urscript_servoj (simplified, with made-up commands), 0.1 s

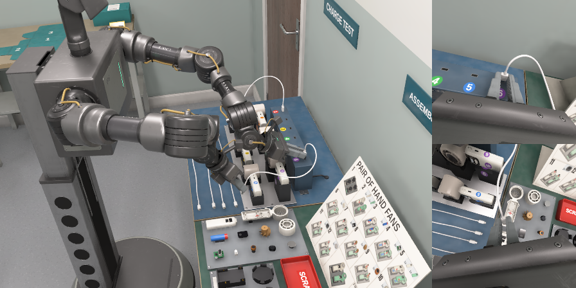R joints 102 30 -124 124 -53 -36 -43, 520 -189 126, 49 11 -86, 58 -79 22, 10. L joints 84 -13 -117 57 -54 -53 -12, 727 -26 128, 87 13 -47, 15 -99 1, 15. Torso joints 747. Base. Camera 547 -1313 1105, -7 81 -58, 100 3 -8
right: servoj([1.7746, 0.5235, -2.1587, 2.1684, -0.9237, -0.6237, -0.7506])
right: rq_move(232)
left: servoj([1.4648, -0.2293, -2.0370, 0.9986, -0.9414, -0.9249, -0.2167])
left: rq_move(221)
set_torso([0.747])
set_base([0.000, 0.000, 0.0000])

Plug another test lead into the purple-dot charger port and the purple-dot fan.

right: servoj([1.7725, 0.5249, -2.1582, 2.1621, -0.9198, -0.6200, -0.7582])
right: rq_move(255)
left: servoj([1.4515, -0.2367, -2.0447, 0.9684, -0.9227, -0.8992, -0.2402])
left: rq_move(254)
